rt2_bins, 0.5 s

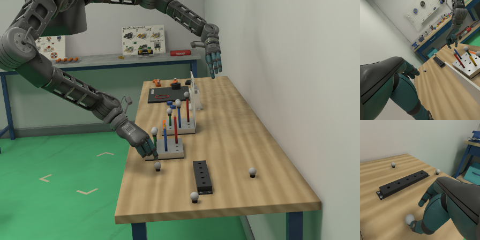R 321 -388 64, 39 25 -89, 53 -85 -1, 22, tips 15 21 124, 15 73 125, 6 43 74, -10 40 66. L 583 61 243, 7 -35 -93, 7 94 -34, 96, tips 15 12 123, 21 -106 124, 4 -106 125, -13 -107 122. Camera 398 -1870 585, 2 96 -27, 100 -3 -6

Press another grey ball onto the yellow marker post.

0 139 136 101 128 128 128 197 128 128 128 128 128 128 128 128 128 128 128 128 128 128 128 128 128 128 0 128 128 128 128 128 128 128 128 128 128 128 128
